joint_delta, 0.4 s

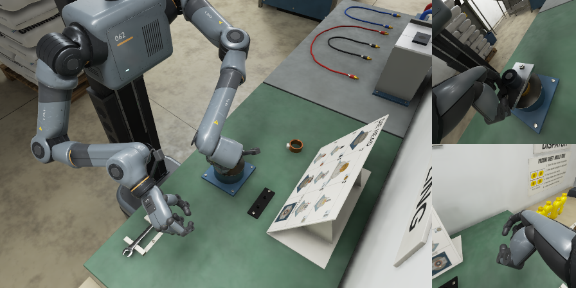R joints -7 32 -8 124 8 -57 87, 569 -283 184, 51 50 -70, 71 -70 1, 9, tips 17 28 108, 26 64 109, 6 44 75, -13 40 66. L joints 78 9 -83 64 105 -104 -138, 476 -43 92, 2 1 -100, 88 -48 1, 2, tips 18 -33 107, 25 -58 109, 6 -45 63, -13 -42 57. Torso joints 727. Base. Camera 871 -518 918, -43 49 -76, 78 63 -3

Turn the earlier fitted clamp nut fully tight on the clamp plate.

R500500500499500500500499t500500500i500500500m500501500r500500500 L500498499496499500496507t500504500i500495500m500500500r500501501 B500500500
